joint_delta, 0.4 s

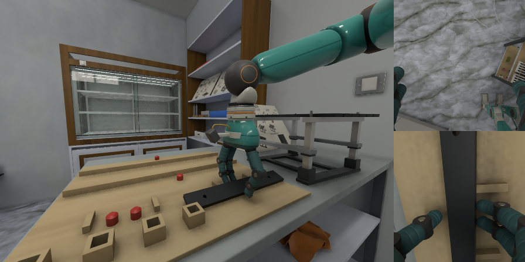R joints 63 109 -56 138 93 -70 69, 312 -353 31, 0 -1 -100, 95 -32 0, 42, tips 0 -30 145, 12 29 147, -12 29 147. L joints 147 23 105 74 67 95 -155, 510 464 355, 26 0 -97, -1 -100 0, 126, tips 0 75 145, 12 -74 147, -12 -74 147. Torso joints 441. Base. Head -46 6. Camera 168 -66 183, 69 -71 -10, -72 -70 0

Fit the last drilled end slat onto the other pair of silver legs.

R491510496522488513515499t500500500i500500500m500500500 B500500500 E500501
